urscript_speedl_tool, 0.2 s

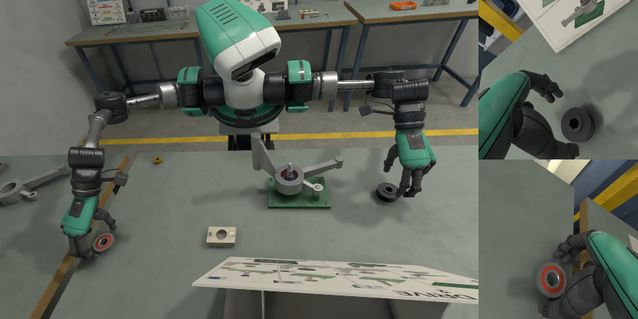R -407 549 307, 1 100 0, -32 0 -95, 64, tips 15 7 125, 24 87 126, 6 85 126, -10 40 67, -21 39 60. L 364 508 417, 1 100 0, -2 0 100, 70, tips 15 -4 125, 24 -88 125, 7 -89 126, -10 -40 66, -21 -39 59. Base. Camera 573, -6 69 72, 100 9 0

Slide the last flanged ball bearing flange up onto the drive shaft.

speedl(in_tool([0.002, 0.002, 0.017, 0.00, 0.00, 0.00]), a=5) # right
rq_move(140) # right
set_thumb([0.000, 0.037, 0.000]) # right
set_index([0.000, -0.035, 0.000]) # right
set_middle([0.000, -0.042, 0.000]) # right
set_ring([0.000, 0.000, 0.000]) # right
set_little([0.000, 0.000, 0.000]) # right
speedl(in_tool([0.000, 0.000, 0.000, 0.00, 0.00, 0.00]), a=5) # left
rq_move(70) # left
set_thumb([0.000, 0.000, 0.000]) # left
set_index([0.000, 0.000, 0.000]) # left
set_middle([0.000, 0.000, 0.000]) # left
set_ring([0.000, 0.000, 0.000]) # left
set_little([0.000, 0.000, 0.000]) # left
set_base([0.000, 0.000, 0.00])
